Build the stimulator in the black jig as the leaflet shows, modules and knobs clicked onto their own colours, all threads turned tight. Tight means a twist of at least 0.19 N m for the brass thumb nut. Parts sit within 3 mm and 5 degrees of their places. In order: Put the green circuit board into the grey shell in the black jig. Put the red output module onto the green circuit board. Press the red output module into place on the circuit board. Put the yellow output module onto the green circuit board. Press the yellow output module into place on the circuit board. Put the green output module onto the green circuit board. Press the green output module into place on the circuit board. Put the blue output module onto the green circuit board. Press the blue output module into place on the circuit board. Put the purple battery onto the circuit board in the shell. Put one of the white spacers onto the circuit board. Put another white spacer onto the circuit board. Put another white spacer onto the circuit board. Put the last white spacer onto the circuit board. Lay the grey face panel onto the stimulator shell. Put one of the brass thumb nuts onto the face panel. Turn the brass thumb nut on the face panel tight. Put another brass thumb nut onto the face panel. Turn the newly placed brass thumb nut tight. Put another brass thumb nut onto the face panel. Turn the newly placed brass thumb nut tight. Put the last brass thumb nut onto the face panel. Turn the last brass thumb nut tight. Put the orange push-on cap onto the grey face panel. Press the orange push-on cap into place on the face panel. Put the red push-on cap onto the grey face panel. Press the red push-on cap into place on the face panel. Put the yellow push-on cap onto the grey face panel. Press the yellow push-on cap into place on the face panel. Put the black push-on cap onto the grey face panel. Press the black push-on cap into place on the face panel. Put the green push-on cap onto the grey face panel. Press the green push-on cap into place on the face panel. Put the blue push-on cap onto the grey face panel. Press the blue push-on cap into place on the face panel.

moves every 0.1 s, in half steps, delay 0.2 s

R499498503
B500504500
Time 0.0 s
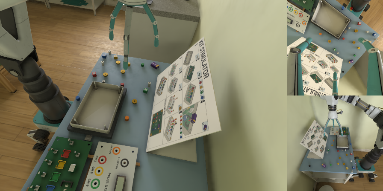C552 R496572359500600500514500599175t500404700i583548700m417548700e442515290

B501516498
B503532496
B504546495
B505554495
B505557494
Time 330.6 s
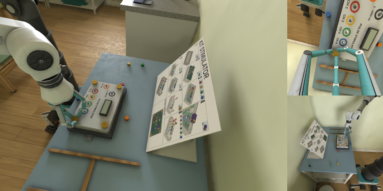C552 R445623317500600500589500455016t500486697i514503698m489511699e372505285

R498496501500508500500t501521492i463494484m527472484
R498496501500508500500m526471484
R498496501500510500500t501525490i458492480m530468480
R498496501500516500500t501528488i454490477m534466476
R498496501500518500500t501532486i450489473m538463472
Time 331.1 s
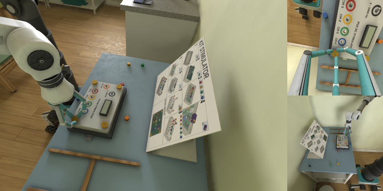C552 R445623317500600500586500449017t500486697i514503698m489511699e372505285

Rm538462473
R498496501500508500500t501531486i450491474m537461473
Rt501531486i449492474m536460473
hold
Rt501531487i449493474m536459473
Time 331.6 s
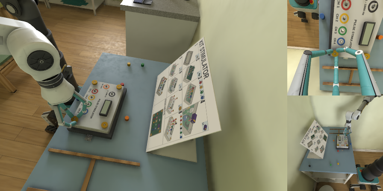C552 R445623317500600500582500443016t500486697i513503698m489511699e372505285

Rt501530487i451491475m537462473
Rt500515495i478493491m519483491
Rt500499500i500500501m500500501
Ri500501500m499500500
Rt500499500i500502500m498500500
Rt500499499i500502499m498500499
Rt500497500i501502500m497500500
Rt500497500i501503499m497501500
Rt500498500i501502499
R497496504t500501500
Ri501501500m498500500
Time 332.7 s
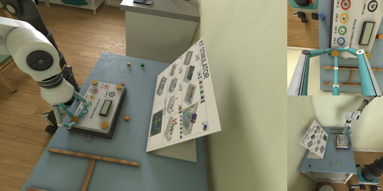C552 R445623317500600500582500442026t500481697i517506698m484514699e372505285

Rt500499501i503504501m497499500
Rt500496502i503505502m497498500
Rt500496502m497498501
Rt500497501i501502501m498499500
Ri500501500
Ri500501500
hold
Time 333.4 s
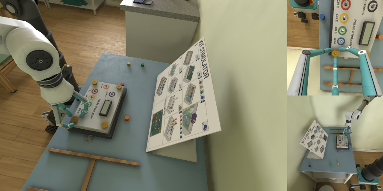C552 R445623317500600500582500442034t500477699i520511699m480512699e372505285

hold
R512480505498504501500t500502500i498499500m502498500
R531466508498508501500t500504499i494497498m506496498
R572460516499514498500t500516495i479488493m520488493
R610466524500520500500t500501500i498499500m502499500e593500510
R639478528500526500500t500510497i488493496m512493496
R655488532500530500500t500492503i511507504m489506504
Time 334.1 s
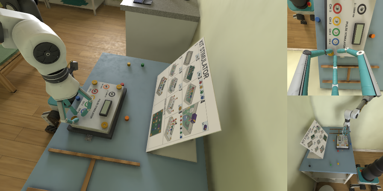C552 R454618318500600500578500437005t500488696i506504695m493504695e379505286

R655502533500532500500t500494502
R649514534499530498500
R626532529499526498500i504502501
R598548523499520498500e596530549
R559554514499514498500
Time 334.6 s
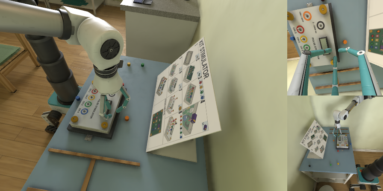C552 R486619324499600500563500422027t500480699i517510699m483510699e408509294

R529550507499510498500
R509532504
hold
hold
hold
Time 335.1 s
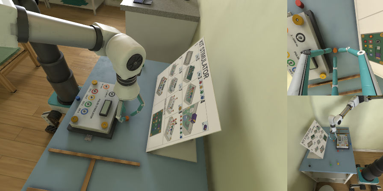C552 R493628326499600500557500418028t500479699i517510699m483510699e416513299

hold
R496512502
R496524502
R496532502
R498530501
R496520502
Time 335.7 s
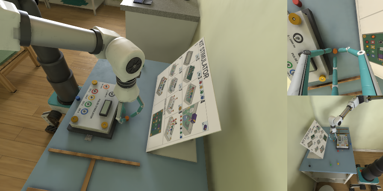C552 R493632326500600500557500418028t500479699i517510699m483510699e417515300

hold
hold
Rt500502500i498499500m502499500
R499498503t500505500i496498500m504498500
hold
Rt500505500i496498500m504498500
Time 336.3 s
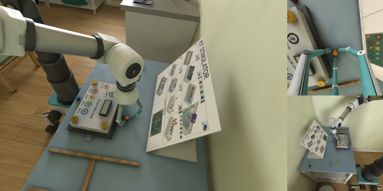C552 R493635326500600500557500418026t500481699i516510699m483510699e417516300

Rt500505500i496498500m503498500
Ri497498500m503498500
Rt500503499i496497499m504498499
Rt500507497i490494496m511494496
Rt500512495i484490493m517491493
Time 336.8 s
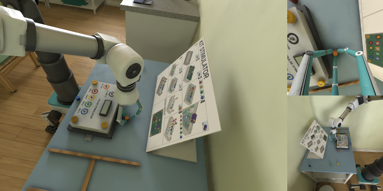C552 R493635326500600500557500418015t500487700i512508700m487507700e417516300

Ri483490492m516491493
hold
Ri484491493
hold
hold
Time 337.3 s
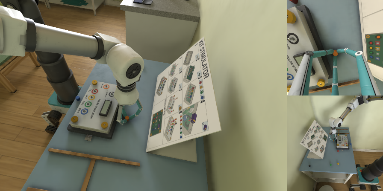C552 R493635326500600500557500418013t500488698i511507699m488507699e417516300

R497476504
R495450507
R484420525
R465404545e468456474
R443414576e464462474
R423436599500500500500e469474480
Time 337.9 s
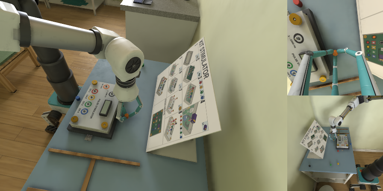C552 R492627328500600500557500418013t500488698i511507699m488507699e414512298

R414464616e477490487
R413482618
R419494608
R430500594
R445502572
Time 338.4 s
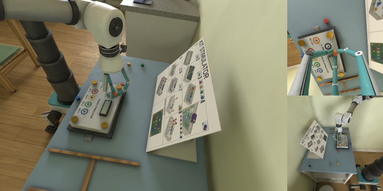C552 R477617348501600499557499418013t500488698i511507699m488507699e410510295

R462502552
R477502533
hold
Ri484492493m516491493
hold
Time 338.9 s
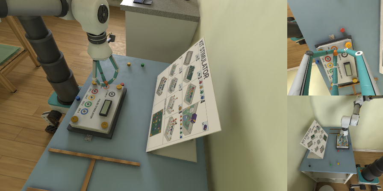C552 R467617360500600500557500418013t500488698i511507699m488507699e411512296

hold
R501500502
R502502504
R502504504
R499506503
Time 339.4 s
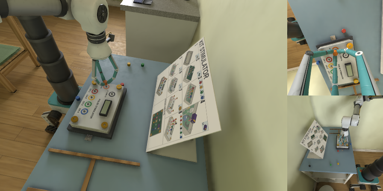C552 R467618361500600500557500418013t500488698i511507699m488507699e411513296

R499510503
R498514501
hold
R499506503t500510497m517492493
hold
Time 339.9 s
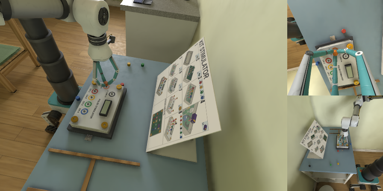C552 R468620361500600500557500418012t500488698i511507699m488507699e412514297

hold
R501500502
hold
hold
R500500504
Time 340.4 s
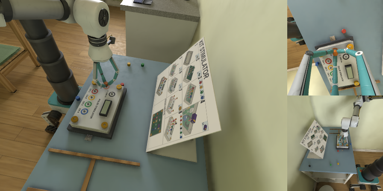C552 R468620361500600500557500418012t500488698i511507699m489507699e412514297

R497500504
R496500505
R496500500
hold
R499496498
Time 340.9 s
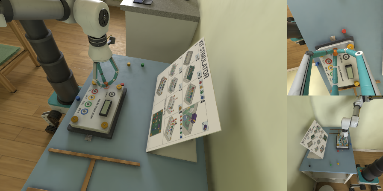C552 R468620361500600500557500418013t500488699i511507699m489507699e412514297

hold
R503496501
hold
R501498502
R499500503
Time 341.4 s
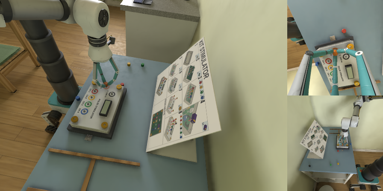C552 R468620361500600500557500418013t500488699i511506699m489507699e412514297

hold
Ri483493494
hold
hold
R498500501t500505498i492496497m509496497
R498502501t500499500i500499500m501500500
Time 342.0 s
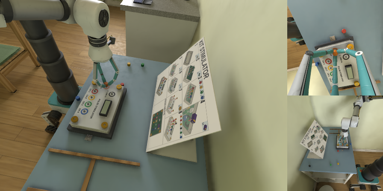C552 R468621361500600500557500418013t500488699i511507699m489506699e412514297

Ri501500500m499501500
Rt500499500i501501500m499501500
Rt500498500i501502500m498501500
Rt500498500i502502500m498501500
Rt500496500i503502500m497502500
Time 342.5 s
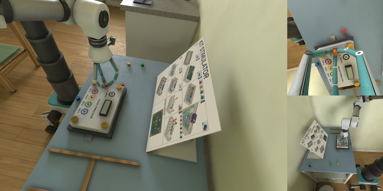C552 R468621361500600500557500418017t500485699i513508699m487508699e412514297

Ri503501500
Rt500497500i503501500m498501500
Rm498501500
R499492503
R499486503
R499478503t500504500i496498500m504498500
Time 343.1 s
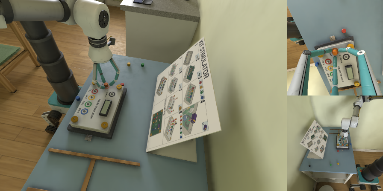C552 R468621361500600500557500418027t500480699i517510699m483510699e412514297

R499476503m504498500e494484494
R497480504
Rt500504500i496498500m503498500
R497496504i496498500m503498500
R498504501t500504500i496498500m503498500
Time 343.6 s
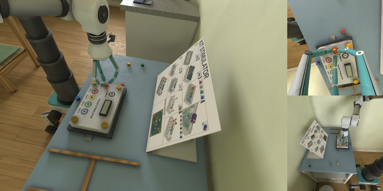C552 R468617361500600500557500418018t500485699i513508699m487508699e412512296

R498510501t500504500i496498500m503498500
R497516504i496498500m503498500
R497518504t500504500i496498500m503498500
R496518505t500504500i497498500m499501500
R495520503i497497500
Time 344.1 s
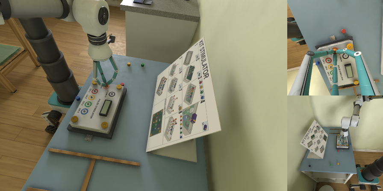C552 R468619361500600500557500418007t500491699i508505699m490505699e412513297

Rt500504500i496497500
hold
Rt500504500m499500500
hold
Rt500504500
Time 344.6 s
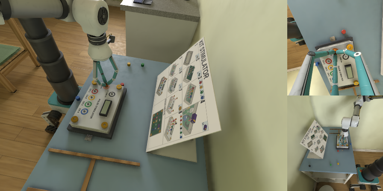C552 R468619361501600500557499418007t500493699i507506699m489507699e412513297

Rt500494500i505500500m500499500
R497504499t500486500i511503500m495502501
R499490503501498502500t500491501i507500501m500500501
R507476510501486502500t500485502i509503501m495503501
R519464519500470500500t500495500i504502500m496503500
R533468532500448500500t500497500e539480518
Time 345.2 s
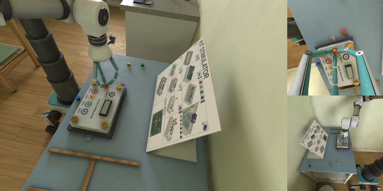C552 R468619361500600500558500418020t500483700i515508700m486508700e412513297

R550478544499426498500t500501500i501501500e556482529
R557492549500412500500e565486538
R558504551500404500500t500501500e565492542
R551522545500402500500e558500542
R542538537499404498500e551510541
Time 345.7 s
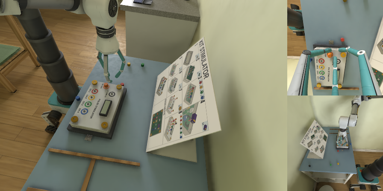C552 R477615368500600501587500451029t500479700i518510700m482510700e423510303

R529550525499414498500e538516534
R517554516500426500500
R507550510500444500500
R503542505500458500500
R499526503
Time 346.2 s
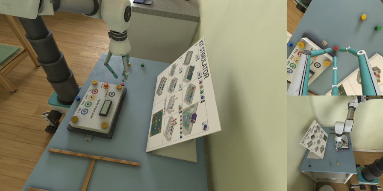C552 R484624374499600500599501511029t500480700i518510700m482511700e432513310

R499512503501488497500
hold
hold
R498498501500500500500
R498498501
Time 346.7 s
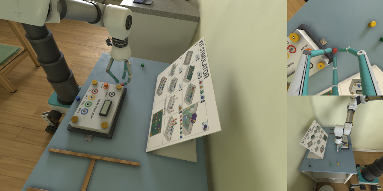C552 R484629374500600500597500526029t500480700i518510700m482511700e432514311

hold
R498504501498496501500
R496516502498486501500
R496528502498482501500
R497532504
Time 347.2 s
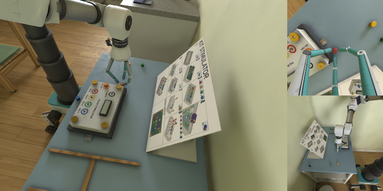C552 R484630374500600500596500528029t500480700i518510700m482511700e433515312

R498526501
hold
hold
R499500503
Rt500505500i495498500m505497500
